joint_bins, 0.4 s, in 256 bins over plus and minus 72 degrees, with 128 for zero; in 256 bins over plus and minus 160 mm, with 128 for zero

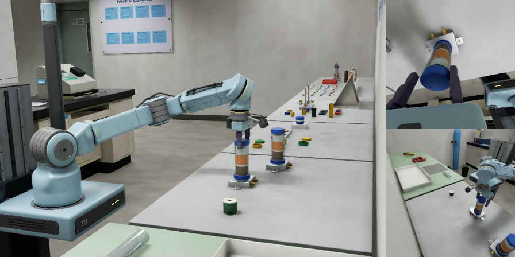R joints 113 -82 77 75 37 133 127, 561 343 147, -1 1 -100, -10 -100 -1, 66. Torso joints 528. Camera 968 -1144 498, -36 92 -18, 93 36 -3

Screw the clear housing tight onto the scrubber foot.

128 135 138 127 128 114 106 235 128
